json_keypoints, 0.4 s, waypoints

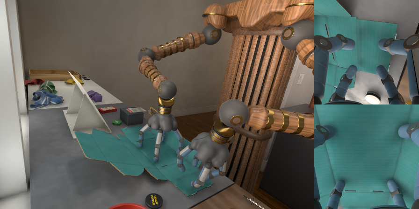R 583 7 880, 0 0 -100, -72 70 0, 160, tips 0 -90 179, 91 0 179, -1 89 179, -91 0 178. L 584 236 903, 1 -31 -95, -72 66 -22, 70, tips 0 45 179, 44 0 179, 0 -44 179, -45 0 179. Base. Camera 1061 598 1323, -57 -77 -29, -82 56 11
{"right": {"points": [582.9, 6.8, 1000.1, 647.3, -55.7, 880.0, 518.1, 69.3, 880.2], "thumb": [0.0, -90.2, 179.0], "index": [90.6, 0.0, 178.6], "middle": [-0.9, 89.2, 178.5], "ring": [-90.7, 0.3, 178.4]}, "left": {"points": [583.0, 273.6, 1016.9, 552.1, 265.6, 892.8, 616.7, 206.6, 913.0], "thumb": [0.0, 45.1, 178.8], "index": [44.3, 0.0, 179.1], "middle": [0.0, -44.3, 179.1], "ring": [-45.0, 0.0, 178.8]}, "base": [0.0, 0.0, 0.000]}

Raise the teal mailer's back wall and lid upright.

{"right": {"points": [585.1, 7.1, 999.0, 650.4, -55.8, 879.2, 519.9, 69.7, 878.9], "thumb": [0.0, -89.4, 178.7], "index": [89.7, 0.1, 179.4], "middle": [1.1, 90.5, 179.0], "ring": [-90.4, 0.0, 178.4]}, "left": {"points": [583.1, 273.1, 996.8, 551.9, 265.2, 872.8, 616.7, 206.0, 893.0], "thumb": [0.0, 45.4, 179.4], "index": [44.5, 0.0, 179.2], "middle": [0.0, -44.6, 179.2], "ring": [-45.4, 0.2, 179.2]}, "base": [-0.1, -0.2, -0.001]}
